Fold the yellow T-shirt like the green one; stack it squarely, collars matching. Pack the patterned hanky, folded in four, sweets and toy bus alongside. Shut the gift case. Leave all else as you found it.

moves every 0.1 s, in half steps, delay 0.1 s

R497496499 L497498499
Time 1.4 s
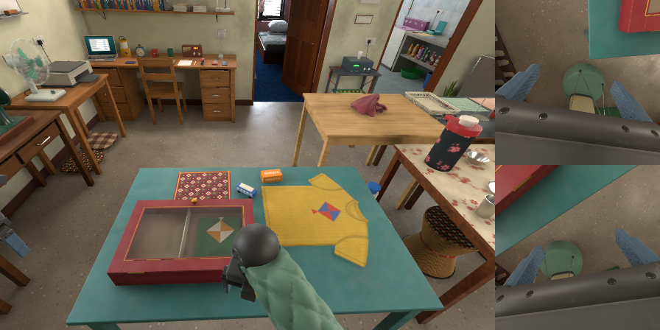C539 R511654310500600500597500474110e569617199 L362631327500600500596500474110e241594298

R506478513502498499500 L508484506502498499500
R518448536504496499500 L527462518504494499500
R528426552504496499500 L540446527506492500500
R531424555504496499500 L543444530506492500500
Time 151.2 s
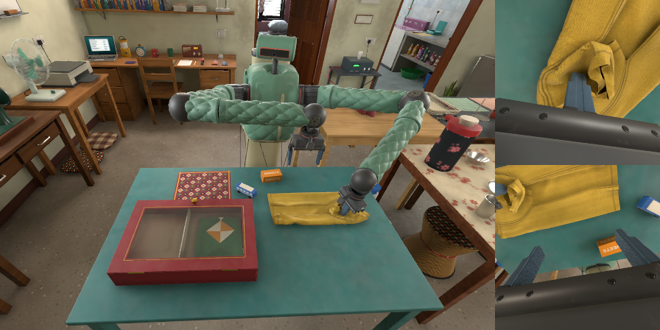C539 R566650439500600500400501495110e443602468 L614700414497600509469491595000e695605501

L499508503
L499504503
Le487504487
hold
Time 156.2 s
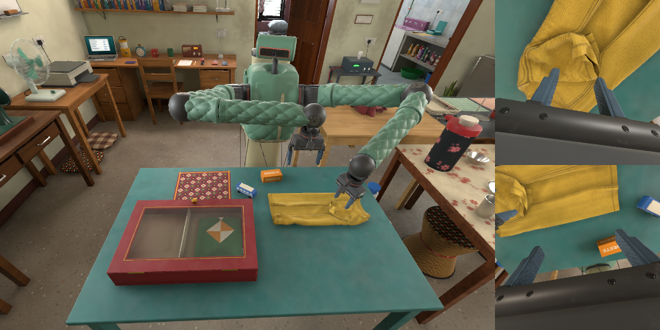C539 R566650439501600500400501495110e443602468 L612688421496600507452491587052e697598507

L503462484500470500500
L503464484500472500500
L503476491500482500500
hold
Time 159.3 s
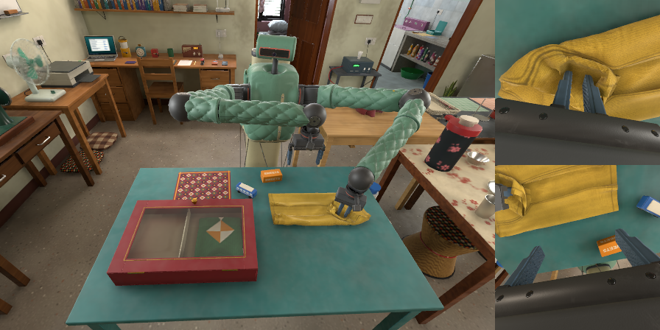C539 R566650439501600500400501495110e443602468 L613701415496600502410495542027e695604503

L487498506500500500508
L487496506
L489496506500500500509
L489498506
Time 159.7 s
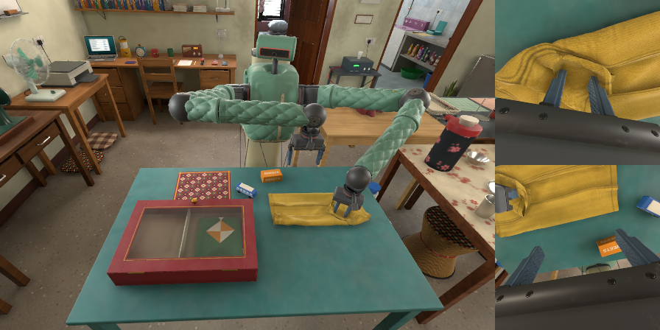C539 R566650439501600500400501495110e443602468 L611701415496600502410495542044e695603502

L490498508500500500509
L488496508
L489496506500500500509e485502486
L489498506
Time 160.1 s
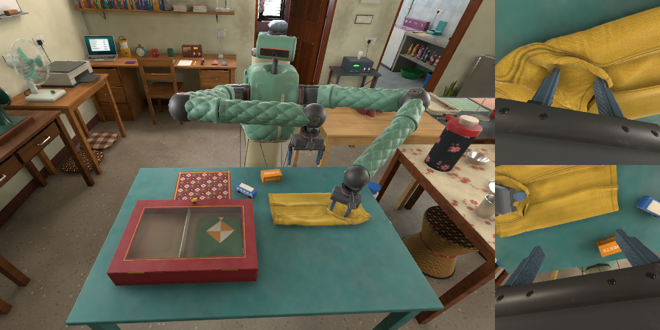C539 R566650439500600500400501495110e443602468 L609701416496600502410495542061e694603502

L490498508500500500509
L490498508
L489498506500500500509
L487498506
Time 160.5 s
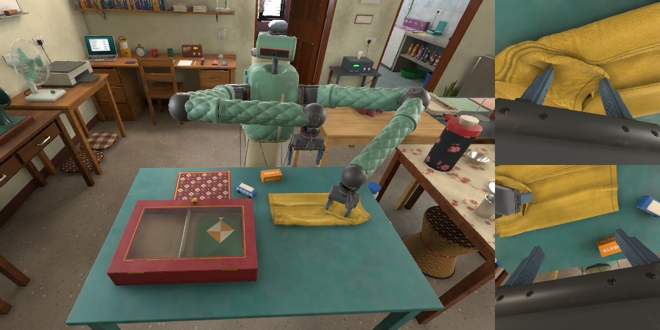C539 R566650439500600500400501495110e443602468 L607701417496600502410496542079e693602501

L488498508500500500509
L488496508
L489496506
hold
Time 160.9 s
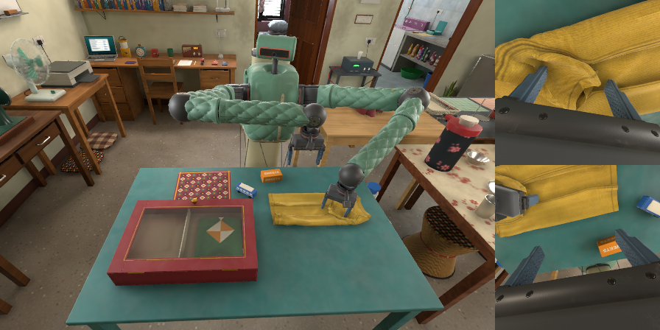C539 R566650439501600500400501495110e443602468 L605700418496600502410496542088e692602501

hold
hold
L499480503
L499464503
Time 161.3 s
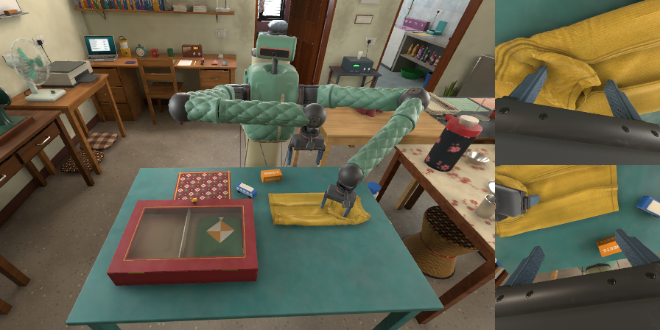C539 R566650439500600500400501495110e443602468 L605699418496600502410496542088e692601501

L498456501501500502500e496492499
L503454501501502502504e496490501
L517446507498512501500e508490510
L532440513497524499509e519492521
